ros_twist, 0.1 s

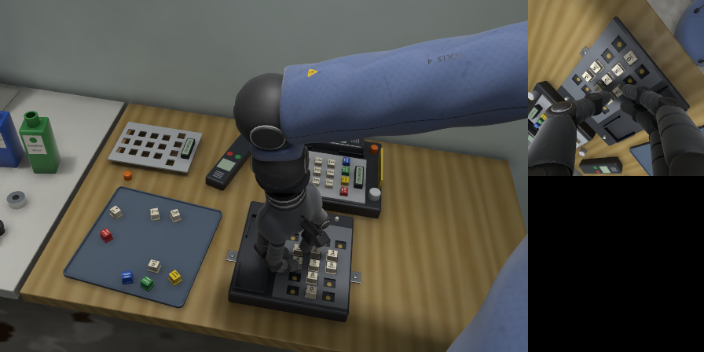R 612 -145 78, 20 -15 -97, -73 64 -25, 17, tips 0 -21 177, 15 19 178, -15 18 178. Base. Camera 63 -184 806, 69 13 -71, 25 -97 6

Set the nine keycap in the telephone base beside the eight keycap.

twist: {linear: {x: 0.045, y: 0.171, z: 0.017}, angular: {x: 0.03, y: 0.19, z: 0.58}}
gripper: {position: 0.017}
thumb: {thumb_x: 0.000, thumb_y: 0.000, thumb_z: 0.000}
index: {index_x: 0.000, index_y: 0.000, index_z: 0.000}
middle: {middle_x: 0.000, middle_y: 0.000, middle_z: 0.000}
cmd_vel: {linear: {x: 0.000, y: 0.000}, angular: {z: 0.00}}
